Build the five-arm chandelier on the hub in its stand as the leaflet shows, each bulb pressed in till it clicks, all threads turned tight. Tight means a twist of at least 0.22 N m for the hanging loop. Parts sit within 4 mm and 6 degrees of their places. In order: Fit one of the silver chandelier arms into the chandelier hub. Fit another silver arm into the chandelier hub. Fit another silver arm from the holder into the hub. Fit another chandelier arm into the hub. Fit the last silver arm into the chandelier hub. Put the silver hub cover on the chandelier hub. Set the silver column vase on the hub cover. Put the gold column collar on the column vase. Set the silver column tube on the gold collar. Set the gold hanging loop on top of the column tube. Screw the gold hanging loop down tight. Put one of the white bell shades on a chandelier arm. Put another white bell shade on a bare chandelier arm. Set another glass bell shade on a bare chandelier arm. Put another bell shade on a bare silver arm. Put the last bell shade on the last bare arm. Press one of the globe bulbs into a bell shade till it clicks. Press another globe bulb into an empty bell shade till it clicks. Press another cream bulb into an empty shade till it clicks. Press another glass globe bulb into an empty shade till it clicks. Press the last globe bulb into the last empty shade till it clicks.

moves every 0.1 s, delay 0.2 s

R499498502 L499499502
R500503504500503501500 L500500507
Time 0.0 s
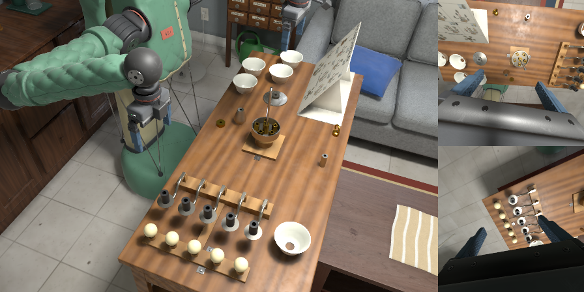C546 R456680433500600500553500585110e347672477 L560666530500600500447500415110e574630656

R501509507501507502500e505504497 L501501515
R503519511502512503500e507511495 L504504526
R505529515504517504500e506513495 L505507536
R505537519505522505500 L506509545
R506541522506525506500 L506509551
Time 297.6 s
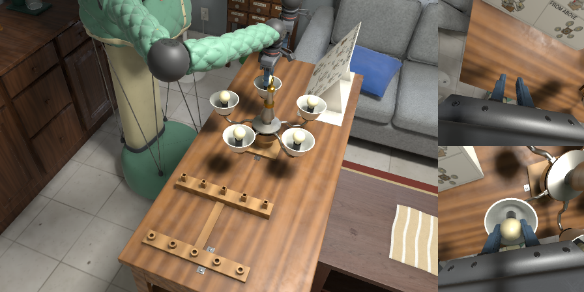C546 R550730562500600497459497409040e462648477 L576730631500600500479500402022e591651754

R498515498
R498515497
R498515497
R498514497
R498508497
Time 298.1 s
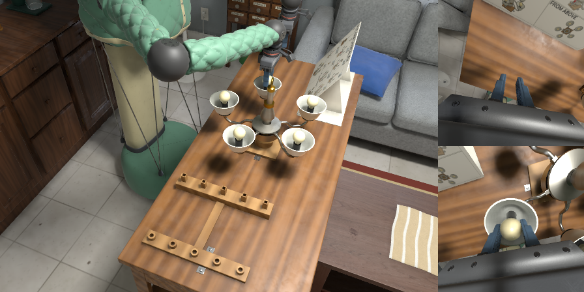C546 R550731563500600497459497409040e462649478 L575730631500600500479500402022e591651754

R498502497e501500500
R498497498
R497493498
R497493499
hold
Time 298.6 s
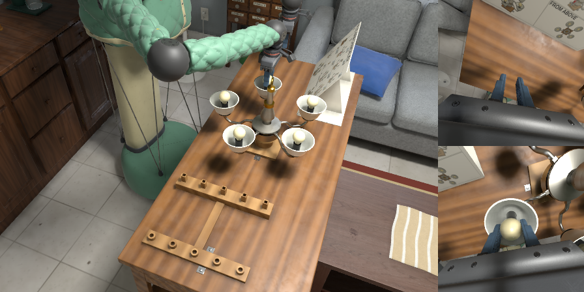C546 R550730562500600498458499409040e461648477 L576730631500600500479500402022e591651754

hold
hold
R498498500500500500500
hold
hold
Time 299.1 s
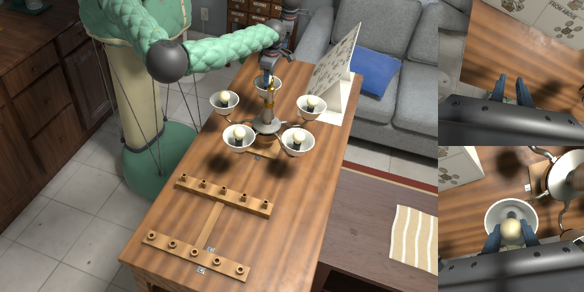C546 R550730562501600499459499409040e460648477 L576730631500600500479500402022e591651754

hold
R499499500
hold
hold
hold
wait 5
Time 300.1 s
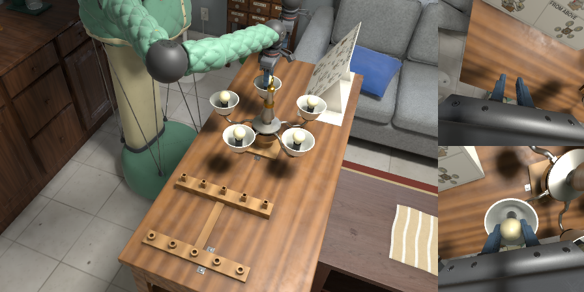C546 R550730562501600499459499409040e461648477 L576730631500600500479500402022e591651754

R498499500500500500514
hold
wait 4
R499496500
R499490500499500500500
R499484500498501501500
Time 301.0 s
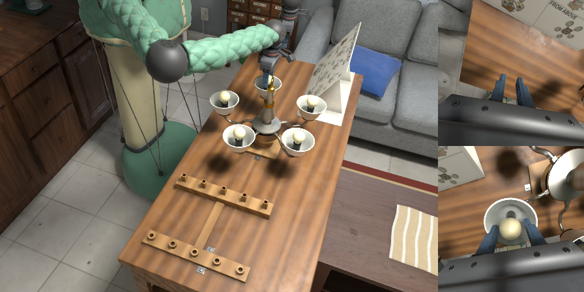C546 R550730562500600499459499409054e461648477 L576730631500600500479500402022e591651754

R499481501
R496477501500500500500
R490472502
R482467504
R471463507e486482495
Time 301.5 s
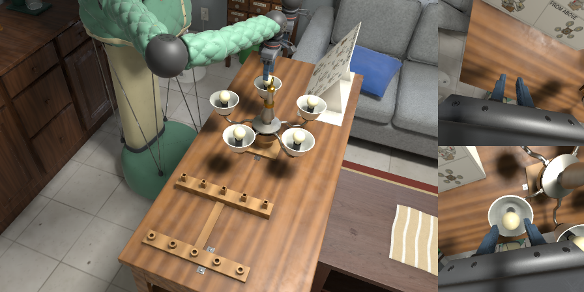C546 R548717563500600497458497409054e460642477 L576730631500600500479500402022e591651754

R462464508501500500500e480482493
R456464509e476483492
R455468509501500500500
R456471510502500500500
R458474509
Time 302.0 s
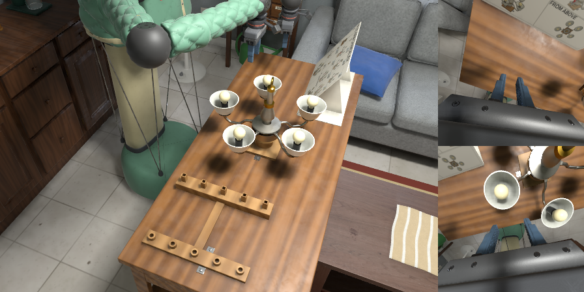C546 R529701567501600498458499409054e448632473 L575730631500600500479500402022e591651754

R463478508
R471483507
R479488505e491494498
R487492502
R493495501
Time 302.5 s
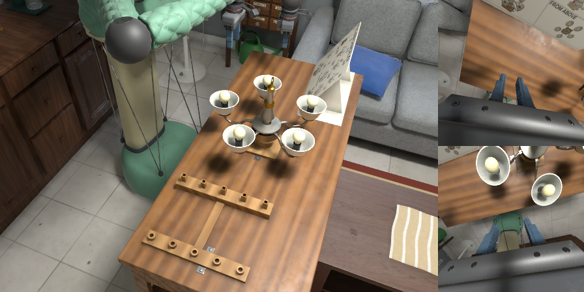C546 R512691572501600500458500409054e438628471 L576730631500600500479500402022e591651754

hold
hold
hold
hold
hold
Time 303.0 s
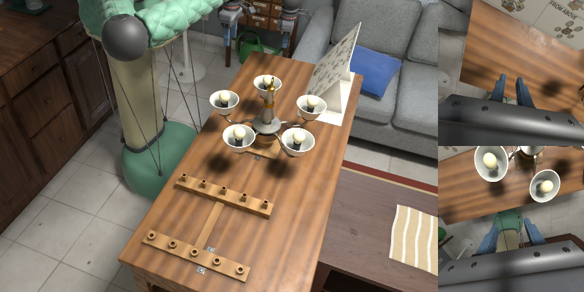C546 R511690572500600500458500409054e437627471 L576730631500600500479500402022e591651754

hold
hold
hold
hold
hold
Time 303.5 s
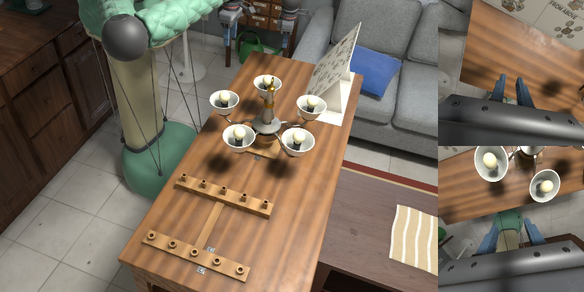C546 R511690572500600500458500409054e437627471 L576730631500600500479500402022e591651754

hold
hold
hold
hold
hold
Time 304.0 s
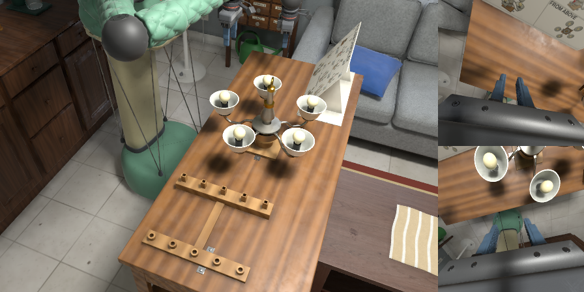C546 R511690572500600500458500409054e437627471 L576730631500600500479500402022e591651754

done
